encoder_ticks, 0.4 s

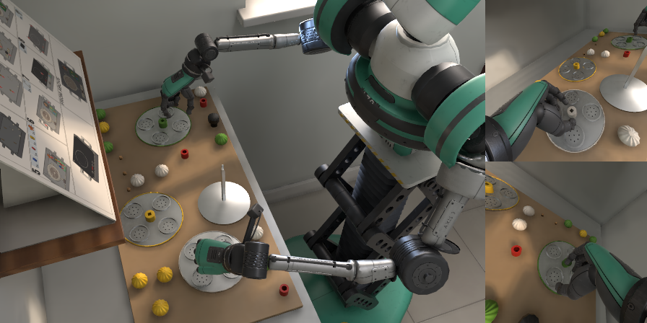R joints -19 37 24 110 42 -64 8, 392 -450 69, 0 9 -100, 98 -21 -2, 27, tips 15 18 124, 15 76 125, 6 43 74, -10 40 66, -21 39 60. L joints 29 21 -32 85 60 -65 -5, 490 27 73, -25 -34 -91, -79 61 -1, 19, tips 15 -23 124, 15 -71 125, 6 -43 74, -10 -40 66, -21 -39 60. Torso joints 377. Base. Camera 718 609 1152, -29 -57 -77, -89 45 0
1834,2467,2321,3295,2528,1321,2139,27,15,18,124,15,76,125,6,43,74,-10,40,66,-21,39,60,2376,2285,1681,3017,2730,1313,1988,19,15,-23,124,15,-71,125,6,-43,74,-10,-40,66,-21,-39,60,377,0,0,2048

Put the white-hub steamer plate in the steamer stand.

1685,2375,2477,3378,2436,1318,2222,27,15,17,124,15,77,125,6,43,74,-10,41,66,-21,40,60,2376,2285,1680,3017,2729,1314,1989,19,15,-23,124,15,-71,125,6,-44,75,-10,-40,66,-21,-39,60,377,0,0,2048
